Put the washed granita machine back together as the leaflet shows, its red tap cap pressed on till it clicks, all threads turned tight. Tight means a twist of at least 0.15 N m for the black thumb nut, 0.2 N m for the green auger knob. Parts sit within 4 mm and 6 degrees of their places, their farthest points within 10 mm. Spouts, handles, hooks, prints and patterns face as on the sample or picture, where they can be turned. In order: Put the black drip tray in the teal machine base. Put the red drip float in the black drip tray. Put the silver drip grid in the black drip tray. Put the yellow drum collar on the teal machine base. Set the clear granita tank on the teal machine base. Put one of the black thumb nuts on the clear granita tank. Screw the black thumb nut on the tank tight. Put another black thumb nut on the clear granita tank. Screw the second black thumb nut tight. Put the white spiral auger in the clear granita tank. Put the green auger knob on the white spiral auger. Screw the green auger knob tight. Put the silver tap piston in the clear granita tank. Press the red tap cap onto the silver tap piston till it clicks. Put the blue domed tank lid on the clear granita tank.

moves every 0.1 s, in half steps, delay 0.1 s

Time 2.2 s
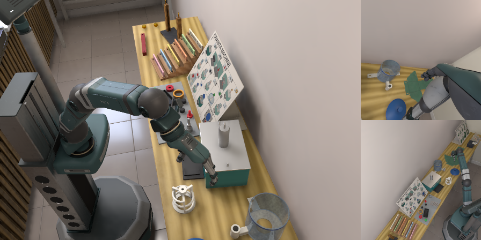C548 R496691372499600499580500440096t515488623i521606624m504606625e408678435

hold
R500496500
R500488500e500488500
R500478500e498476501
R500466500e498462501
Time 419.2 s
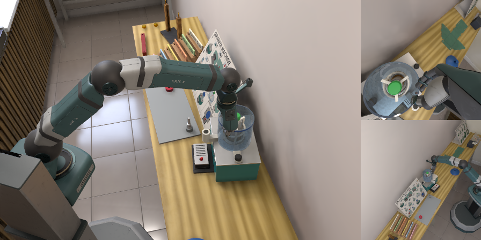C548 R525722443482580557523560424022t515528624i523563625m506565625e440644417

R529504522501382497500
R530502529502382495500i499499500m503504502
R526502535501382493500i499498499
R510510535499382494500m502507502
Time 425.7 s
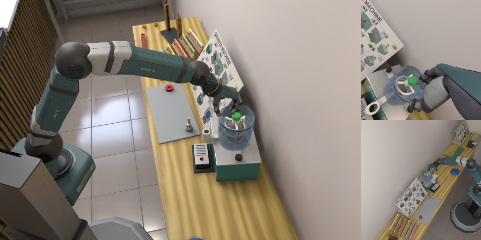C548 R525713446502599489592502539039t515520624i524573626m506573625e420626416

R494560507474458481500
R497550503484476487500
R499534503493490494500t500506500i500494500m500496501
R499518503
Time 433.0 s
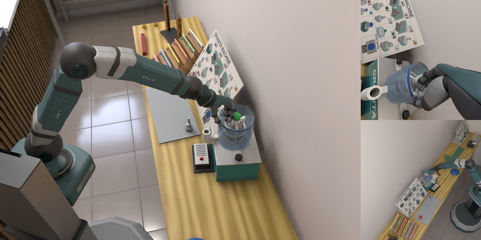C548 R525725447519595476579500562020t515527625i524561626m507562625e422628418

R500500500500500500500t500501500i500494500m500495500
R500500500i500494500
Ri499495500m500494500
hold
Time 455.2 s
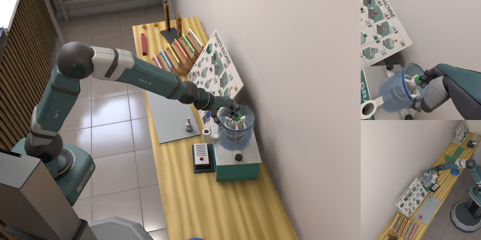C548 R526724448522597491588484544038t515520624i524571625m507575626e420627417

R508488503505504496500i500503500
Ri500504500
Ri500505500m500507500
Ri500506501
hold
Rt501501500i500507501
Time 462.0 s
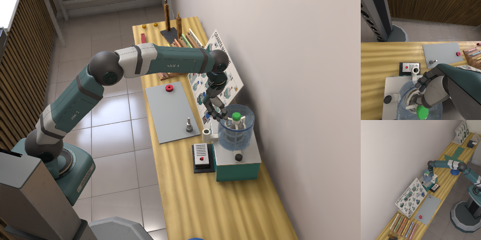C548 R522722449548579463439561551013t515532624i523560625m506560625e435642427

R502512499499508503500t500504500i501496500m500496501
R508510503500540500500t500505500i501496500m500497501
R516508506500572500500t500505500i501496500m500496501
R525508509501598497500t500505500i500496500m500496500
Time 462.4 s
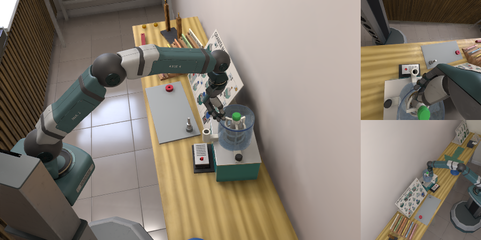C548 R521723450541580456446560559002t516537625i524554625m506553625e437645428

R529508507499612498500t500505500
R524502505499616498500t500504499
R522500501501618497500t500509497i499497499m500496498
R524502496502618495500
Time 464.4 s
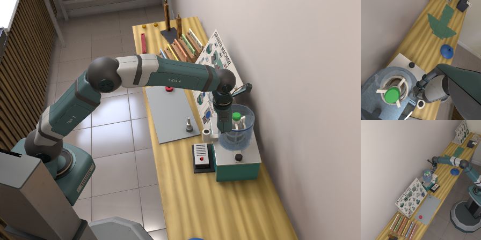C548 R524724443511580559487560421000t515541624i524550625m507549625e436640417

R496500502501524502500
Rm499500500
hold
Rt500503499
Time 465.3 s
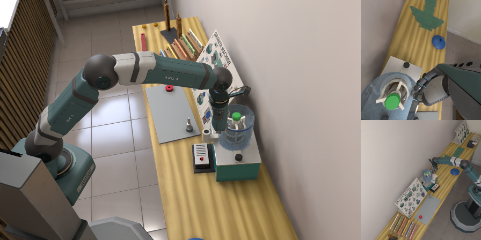C548 R524723443521580557473560425007t515535624i524554624m506558625e434638418

Ri500517501m500505500
Ri500517502m500501500
Ri501517502
Ri501516503
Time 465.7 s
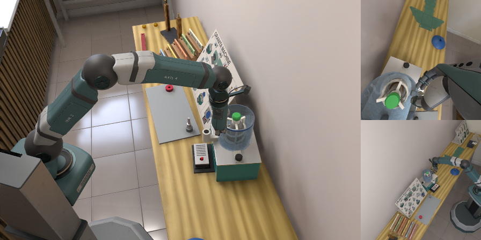C548 R524722443521580557473560425025t515526624i522563623m507569625e434638418

Ri502517503
Ri502517504
Ri503518504
Rt500502500i502510504m500498500
R501510497501496502500i501507502m500499500
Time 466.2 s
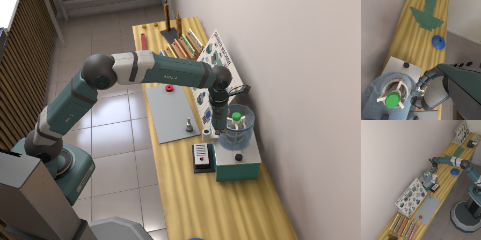C548 R524722443521580557473561425026t515526624i523564623m507568625e434638418

R504510498501488502500t500507499i501504501m500497499
R510508498500460500500t501512497i500501500m500495498
R517504499500430500500t501514496i500500501m500493498
R522502501500404500500
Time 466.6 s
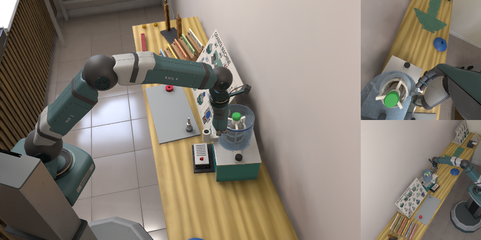C548 R524722443514580559482560422017t516532623i523561623m507565624e435639417

R527502506500390500500t499491502i502505502m500503502
R524502510500384500500i502508502
R523502514501384497500i502505502
R520504517500382500500i500501501m500507503
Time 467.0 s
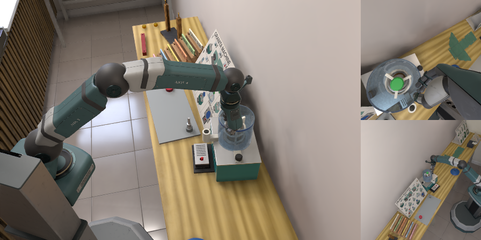C548 R527722444465580550545560434018t515531624i524566625m506560623e444649418

R519504524501382497500m501508503
R514510529499382498500m501509503
R504502524500384496500m501504501
R496496521499384494500m500499499
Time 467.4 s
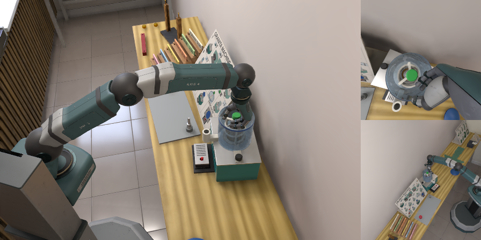C548 R529723446441580508579560489025t515528624i523566626m506568626e450660422

R491498530499382492500i501500499
R489504535496382495500i502504500
R485508532496382500500i503510502m500499500
R477510538493380505500i503511502
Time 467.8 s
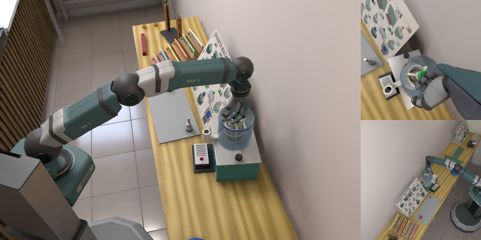C548 R529722446453583469570556544019t515528624i522558623m503564625e449660424

R470514541493378509500i502508501m503510503
R474516522493378509500i500501500m502514505
R481506497498382505500i499498500m501507502
R476496489499384503500i499497500m500501500
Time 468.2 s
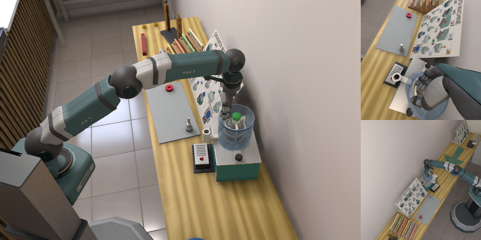C548 R526723452491580441513560579025t515528624i525569625m506565625e446658430

R472500490498386501500t500505500i500496500m500495500
R477506488498390501500i501498501
R477510482499404503500m500497501
R479510485497442503500t500503500i502498501m500499502
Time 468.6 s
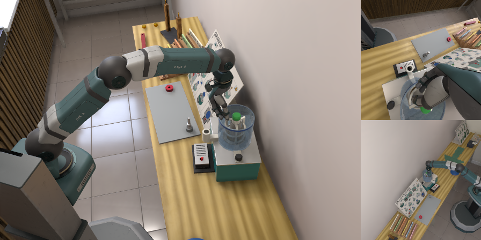C548 R525723450542579456448561560012t515531624i522559624m506556623e437645428

R483508492498486505500t500503500i502499501m501500502
R494508502500534504500t500504500i502499501m501501503
R511510511499570503500t500504500i501498501m501499502
R520508511501596502500t500504500i501498501m500499502
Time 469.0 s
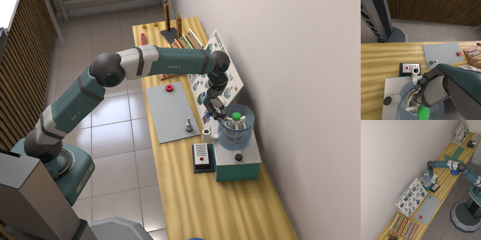C548 R522723449544580458443560556004t515534624i523555624m506551623e437645428

R523506508500610500500t500504500i500498501
R525504502500618500500t500504500i500499501
R525502498500618500500t500504500
R524500494503618497500t500505500
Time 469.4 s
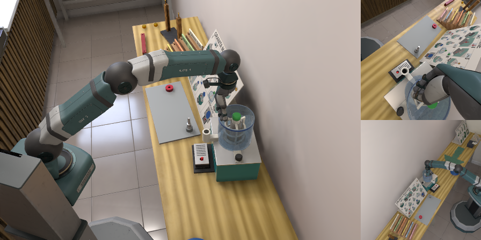C548 R525724450504580440494560580000t515539624i524551625m506551625e445655429

R520498491504618494500t500504499i500498499m500498499
R518498486504616494500t501509497i499495498m500496498
R521500478505616496500
R525508472503618501500t500504499i499498500m499500500
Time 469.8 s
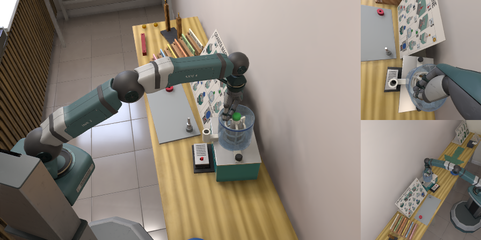C548 R526723450461581457556558559000t515541625i524550625m507548624e449661427

R519512468502620506500m500503501
R507510475501618506500t500504499
R498500479500616504500t500503499i500499499
R491500478500616504500
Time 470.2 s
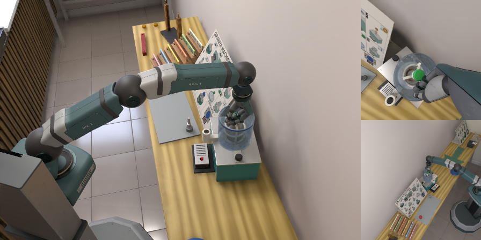C548 R529724446441581508580559490000t516541625i523550626m506549625e449658421

R489500479501616502500
R486500482500614500500
R481498486500614500500
R475504487500616500500
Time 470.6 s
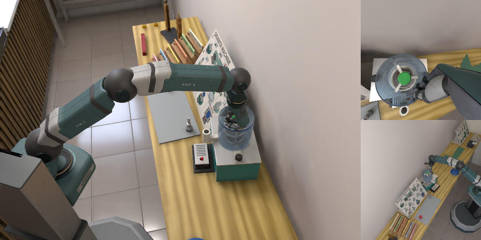C548 R528724444460580545553560440000t515540625i523548625m506548624e444650418

R475504493500616500500
R478502499500610500500i500501500
R480502504501596502500
R488500503501560502500
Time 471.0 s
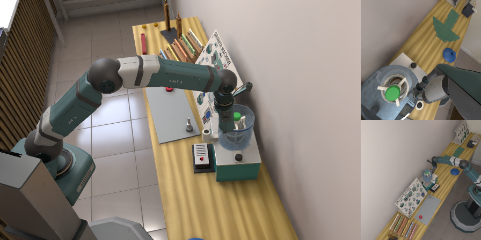C548 R525724443506580560494560420000t515539625i523548625m506548624e436640417

hold
R502500499500504500500
hold
Rt500504498i501502500
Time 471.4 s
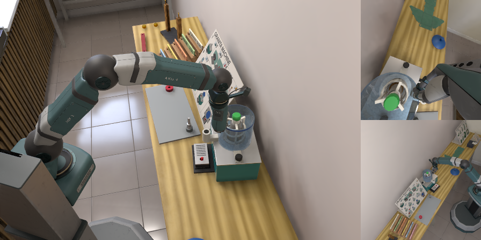C548 R524724443521580557473560425000t515539625i523548625m506549624e434638418

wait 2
Ri501504501
R501496502t500502499m500502500
R501488502500498500500t500490500i502516502m501514501
R500476500499494498500t500481500i503525502m501522502
R500458500500480496500t500481501i502522500m500519501
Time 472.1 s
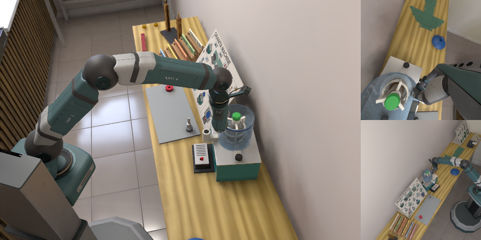C548 R524722443520580557473560425004t515536624i524555627m507555625e434638418

R502444499502462488500t500487500i499516499m499514500
R504440500501440482500i498506499
R505446502498424479500t500499500i498501499
R506454504493414475500m500501500
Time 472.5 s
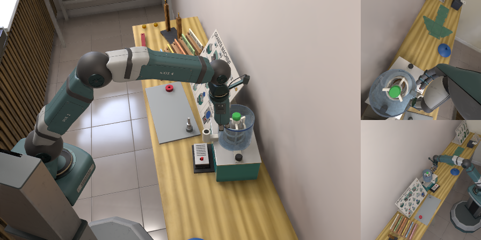C548 R524713443511578561498562421038t515520624i524574626m506572625e430634416

R507464506490408472500
R505474507486406471500
R506484508480406469500
R505492511476408469500
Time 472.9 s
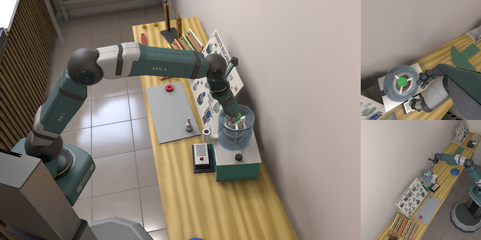C548 R524705444488583555556551435038t515520625i524573625m506573625e426631415

R503498512473408468500
R499506513469410468500
R497514514467412468500
R497522512464414467500
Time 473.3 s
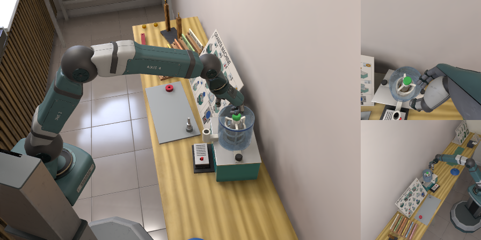C548 R525705445481596522597522487038t515520625i524573625m506573625e422628415

R497530512462418466500
R494540511462424466500
R492550512463432468500
R493558509467444475500
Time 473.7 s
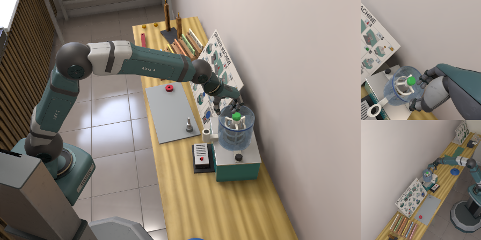C548 R525711446498600493594504533038t515520625i524573625m506573625e420626416

R496560506474458481500
R497550503484476487500
R499534503493488494500t500506500i500495500m500495500
R498518501
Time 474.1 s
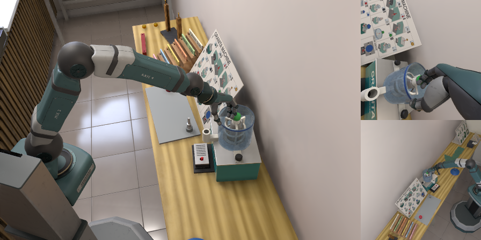C548 R525723447518596477580500560038t515520625i524573625m506573625e421627418

R498510501500500500500m500495500
Rt500505500i500495500m500495500
Rt500505500i500495500m500496500
Rm500496500
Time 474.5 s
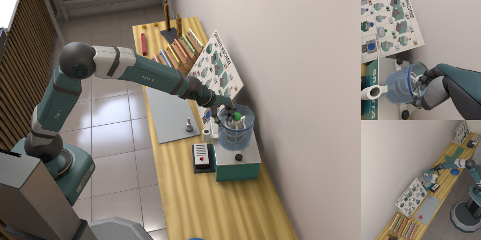C548 R524725447519595476579499562026t515527625i524567625m506567625e422628418

Rt500502500i500495500m500496500
Rt500499500i500495500m500496500
Ri500495500m500496500
Ri500495500m500496500
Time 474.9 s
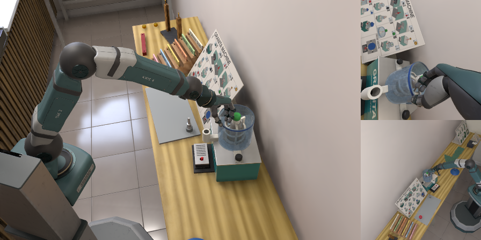C548 R525725447519595476579500562018t515528625i524561625m506561625e422628418

Ri500495500m500496500
Ri500495500m500496500
Ri500495500m500496500
Ri500495500m500496500
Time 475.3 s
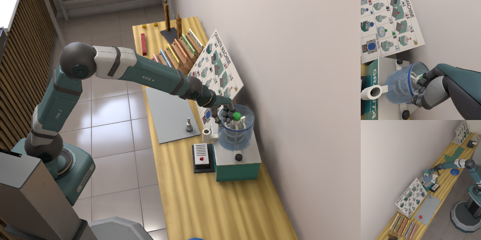C548 R525725447519595476579500562014t515528625i524556626m506557625e422628418

Rm500496500
Rm500496500
Rt501513497i499495498m500496498
Rt502527491i497489495m499491495
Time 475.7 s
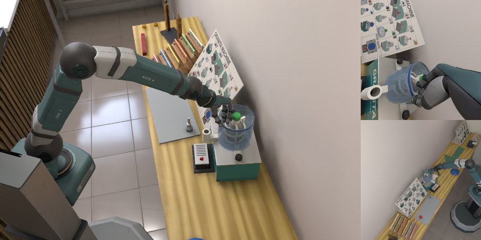C548 R525725447519595476579500562009t515528625i524551626m506553625e422628418

R502500499506510504500t504538484i495483492m499486491
R506498499515522509500t505537482i496486493
R510498502518528512500i495485492m500492495
R510498502520530511500i495484492m500494497
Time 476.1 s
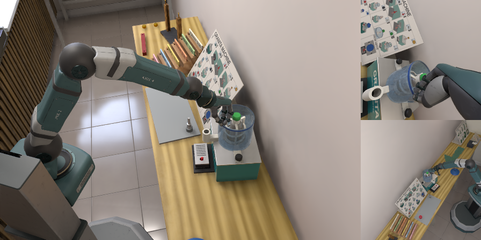C548 R524725446514597479583500556000t515536623i523546624m505542619e422628418

R510500502519530509500t504529486i496487494m500495498
R507504501519528509500
R505504502513520505500t505527487
R504504505507510501500t505528486i495488493m500494496
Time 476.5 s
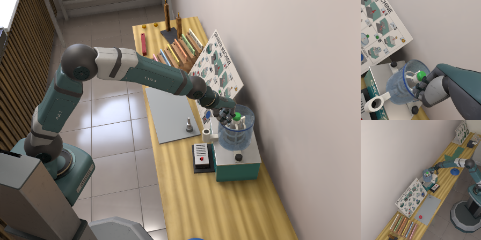C548 R524724446502600492593500536000t514540622i523544623m505542620e423629417

Rt505529485
R504504505t506530484i495487493
Rm500493495
hold
hold
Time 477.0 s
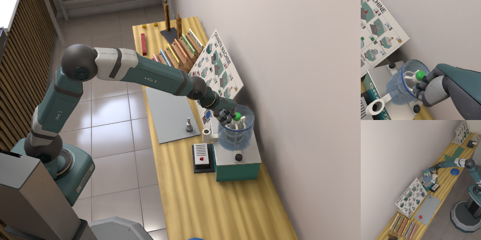C548 R524724446502600494594500534000t514541622i522545624m505542620e423629417

R505502507t505527486i496488494m500495497
Rt503513494i500502500m500506501
Rt502491501i502519502m501517504
R505502507499498498500t501480502i502525502m501528505
R503502507489482494500t501478503i501523501
R496504506478466490500t501478502i500515500m501517502
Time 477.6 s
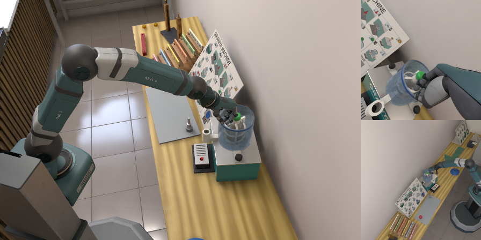C548 R525724447503600493594500534007t514536622i524558625m506557623e423629417

R495502504471458484500
R495500504471458484500t500511500i500494500m501497501
R498502505480472489500t500511500i500495500m501497501
R498504505t500509500i500494500m501496501
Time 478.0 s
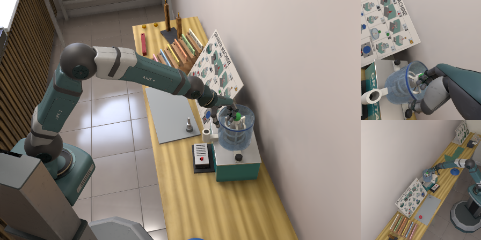C548 R525724446517596477580500560033t515521625i524569626m506568625e422628418

R499504503t500506500i500494500m500495500
R500502500500500500500m500495500
Rt500504500i500494500m500494500
Rt500500499i500494500m500495500
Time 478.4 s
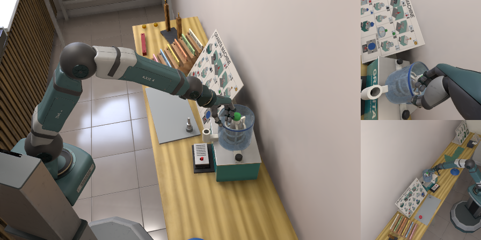C548 R525725447519595476579500562020t515528625i524563626m507563625e422628418

Ri500494500m500495500
R501500502t500499500i500494500m500494500
Ri500493500m500494500
R500500500501502502500i499494500m500494500
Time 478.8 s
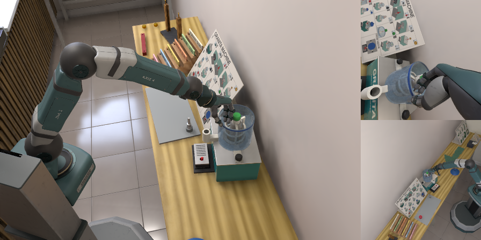C548 R525725447519595476579500562014t515528624i524556626m507557626e422628418

R502500499509512505500t501506499i499496499m500497499
R504500498515522511500t502519495i497491496m499492496
R503498497518528512500t503532488i496485493m498487492
R504498498520530511500t505539482i496485491m498484490
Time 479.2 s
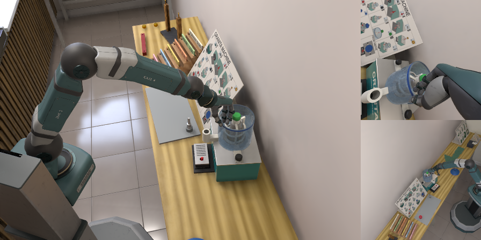C548 R525725447513597480583500555004t515530624i523548625m507550624e423629418

R506498499521530508500i497489493m498490493
R504500500518528507500t506535484i496489494m498490495
R504504500511518506500t506528487i497492496
R503504501505508502500t506529486i497490495
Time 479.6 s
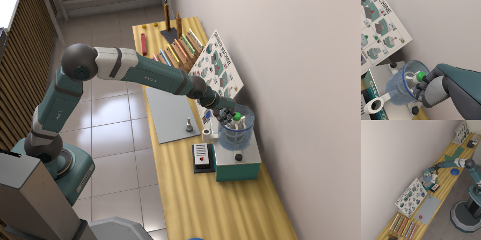C548 R525724446503600493594500535000t513539622i522542623m506545622e423629417

Rt506530485
Rm499489493
Rt506531484i496489494
hold
Rm499489493
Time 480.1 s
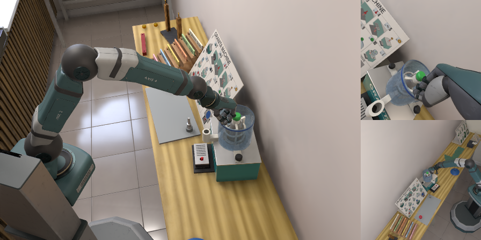C548 R525724446502600494594500533000t513539622i522542623m505544622e423629417

hold
Rt506530485
Rt505520491i499498498m500498497
R503502503t503499499i502514502m501516502
Rt502482502i502526503m501527503
R502502504497496499500t502480502i502527502m501524503
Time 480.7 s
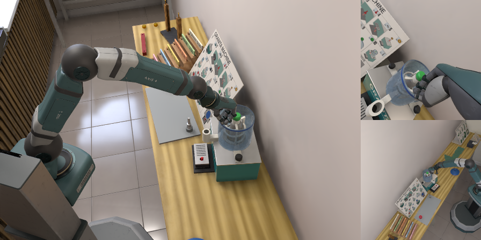C548 R525724446502600494594500533003t514537622i523553624m506557623e423629417

R500502504489482494500t502479502i500519501m500517502
R495502504478466490500t501485501i500510500
R495500504471458484500t500496500i500504500
R496502506471458484500t500511500i500495500m500496500
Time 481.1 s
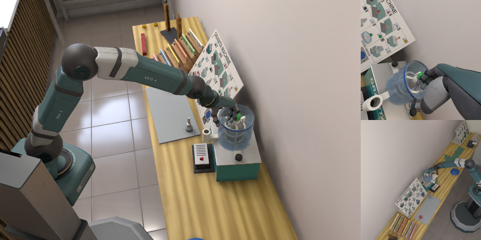C548 R525724446509598485588500548040t515517624i524572625m506571625e423629417

R498504505482472488500t500510500i500495500
R498506505491488495500t500507500i500495500
R499504503t500505500i500495500m500496501
Ri500495500m500497501
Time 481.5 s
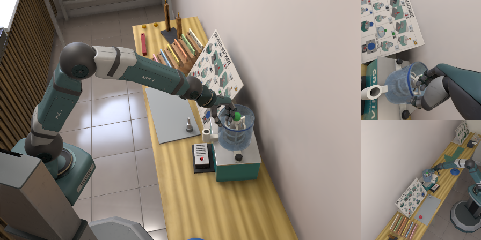C548 R525725447519595476579500562026t515526624i524567625m506566625e422628418

Rt500504500i500495500m500496501
Rt500504500i500495500m500495500
Rt500499500i500495500m500494500
Rt500499500i500495500m500494500
